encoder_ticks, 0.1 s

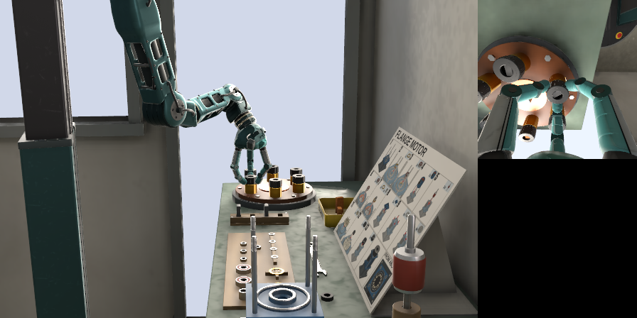R joints -40 11 86 -40 -92 -99, 410 183 72, 0 -1 -100, -72 69 -1, 29, tips 0 -22 151, 20 12 151, -19 11 151. Torso joints 777. Camera -9 -1375 505, 23 95 -23, 97 -24 -2
1593,2176,3025,1592,1005,918,29,0,-22,151,20,12,151,-19,11,151,777

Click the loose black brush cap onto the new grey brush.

1592,2175,3034,1593,998,913,14,0,2,138,-11,-6,131,10,-6,132,777
